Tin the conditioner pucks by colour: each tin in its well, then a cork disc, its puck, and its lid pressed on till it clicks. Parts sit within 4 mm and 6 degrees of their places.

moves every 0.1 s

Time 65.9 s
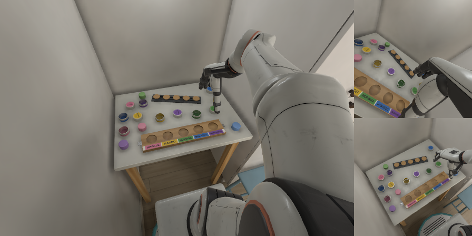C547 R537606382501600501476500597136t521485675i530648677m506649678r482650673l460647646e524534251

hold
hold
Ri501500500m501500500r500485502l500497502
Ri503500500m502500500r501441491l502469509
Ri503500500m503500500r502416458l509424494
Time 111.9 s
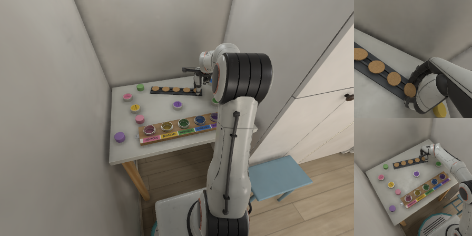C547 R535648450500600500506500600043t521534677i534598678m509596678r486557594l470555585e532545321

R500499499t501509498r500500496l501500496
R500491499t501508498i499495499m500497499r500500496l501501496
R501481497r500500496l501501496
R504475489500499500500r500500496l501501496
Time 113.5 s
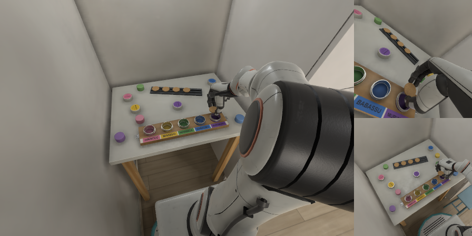C547 R551638394500600502482498598040t521536676i533598678m509597678r486560580l469559573e530531273

R506501482
R503501492
hold
hold
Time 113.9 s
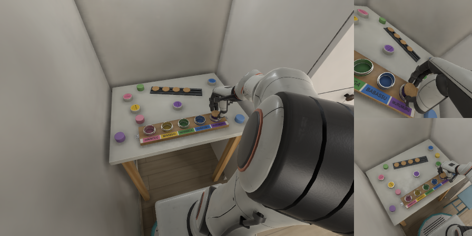C547 R553638389500600500481500598040t521536676i533598678m509596678r485561579l469559572e529531270

hold
hold
R501502500
R502504501
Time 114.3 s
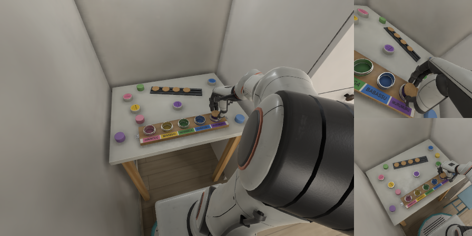C547 R553639389500600500481500598040t521536676i533598678m509596678r485561579l469559572e529531271

R502505500
R501504500t501506499i500496499m500498499
R500503500t500502500i500499500m500499500
R499502500t500499500i500501500m500501500
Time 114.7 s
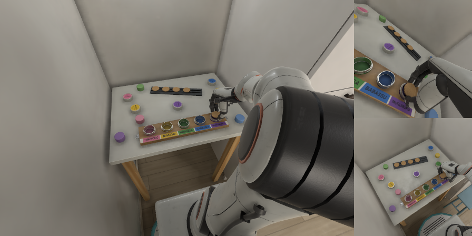C547 R553641389500600500481500598041t521535676i534598678m509597678r485561579l469559572e529531272

Rt500499500i500502500m500502500
R500500499t500498500i500502500m500502500
Rt500498500i500503500m500503500
Rt500497500m500503500r500500501l500500501
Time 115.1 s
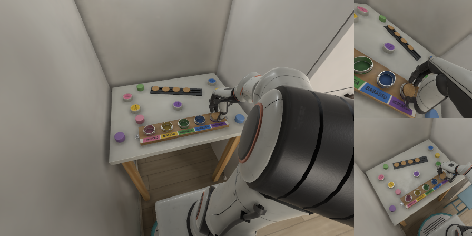C547 R553641389500600500481500598046t521533677i534600678m509599678r485561579l469559572e529531272

Rm500503500r500500504l500500504
R499498501t501498500i500501500m500503500r500499506l501497507
R497494506t501498500i500501500r500498505l501498505
R493490513500501500500i500501500r501495506l502496505
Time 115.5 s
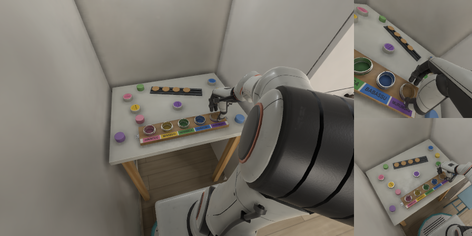C547 R553640390500600500481500598050t521531677i534602678m509603678r485560585l469557578e529531273

R485492525500503500500t500499500r500497506l501499505
R479497535500504500500r500498505l501498504
R476499541500505500500r500500503l500500502
R474499544501506500500r500500503l500500502
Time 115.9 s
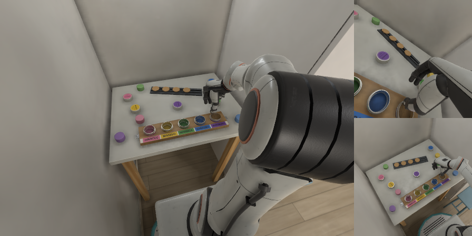C547 R545638404500600499486501599052t521530677i534603678m509603678r486556592l470555583e532531281

R473499545501506500500r500501502
R473499545501505500500
R474499545502505500500
R473500545502505500500
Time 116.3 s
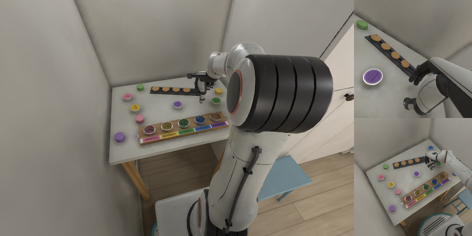C547 R533638424500600498494502600052t521530677i534603678m509603678r486557594l469555585e532534297

R473500545502506500500
R474500544502506500500
R476504541502505501500
R479509535502504500500
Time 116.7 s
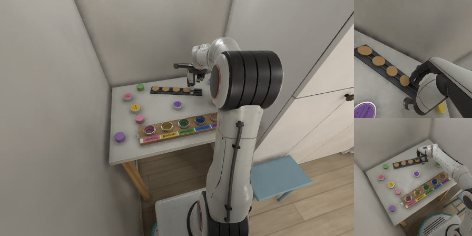C547 R522639443500600499503501600052t521530677i534603678m509603678r486557594l469555585e529540313

R485511525502503500500
R491509515
R497505506
R500501502501501500500
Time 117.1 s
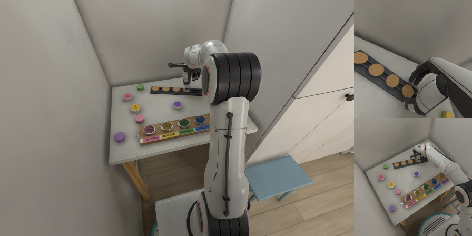C547 R517643451500600500505500600052t521530677i534603678m509603678r486557594l469555585e527544320

hold
hold
R501507499
R502513499t500503500i500497500m500497500
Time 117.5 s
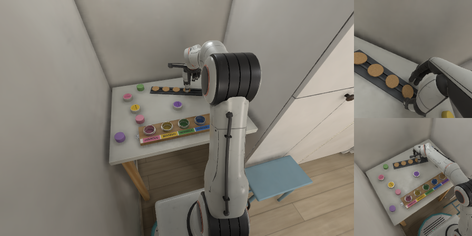C547 R518644451500600500506500600052t521530677i534603678m509603678r486557594l469555585e527545321

R502513499t500505500i500495500m500495500
R501507499i500495500
Rt500504500i500495500m500495500
R500501499t500499500i500499500m500495500
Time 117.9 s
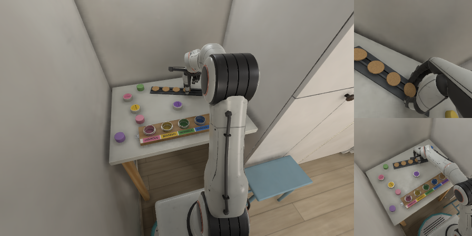C547 R518648451500600500506500600043t521534677i534598678m509598678r486557594l469555585e527545322

Rt500501500m499500500
Rt500505499i500498499m500500499r500500498l501501498
R500499498t501508498i499497499m500499499r500500496l501501496
R501492498r500500496
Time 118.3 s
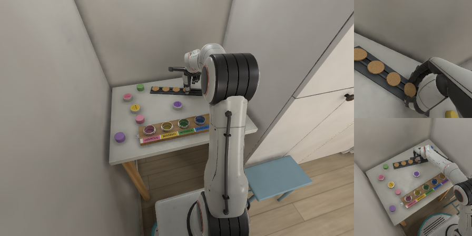C547 R518648451500600500506500600041t521535676i534598678m509597677r486557592l470556583e527545322

R501482497500499500500t501506499i499495499r500500496l501501496
R502475491500498500500r500500496l501501496
R504475482500497500500m500498499r500501496
R507484469500494500500r500501496l500501497
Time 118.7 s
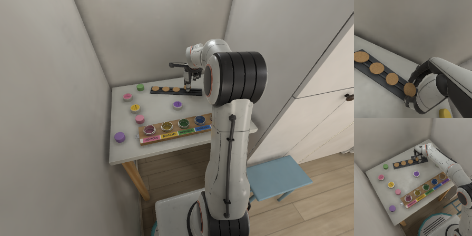C547 R519641449500600500504500600040t521535676i533598678m509596677r486557587l470557578e528542316

R509494459500491501500r500501496l500501497
R510499453499490501500
R511499451499490500500r499501496l500501497
R511499450499490500500
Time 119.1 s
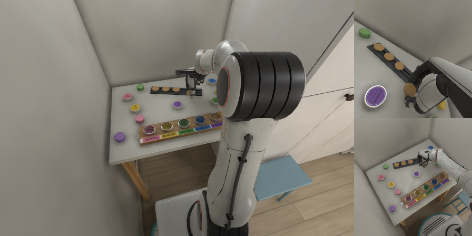C547 R523638428500600501489499599040t521535676i533598678m509596677r486558582l470558575e530535300

R511500450499490501500
R511500450498490501500r500502499l500501499
R511500450498490500500
R510499450499490500500
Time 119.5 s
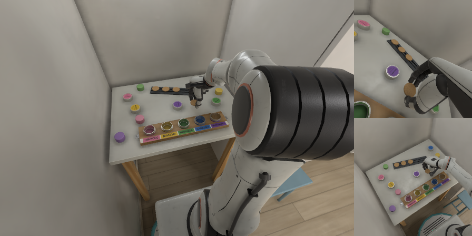C547 R527638407500600501475499597040t521535676i533598678m509596677r486560580l469560573e531531282

R510500452499490501500
R510500456498491501500
R509500462498492500500
R506501473498494500500
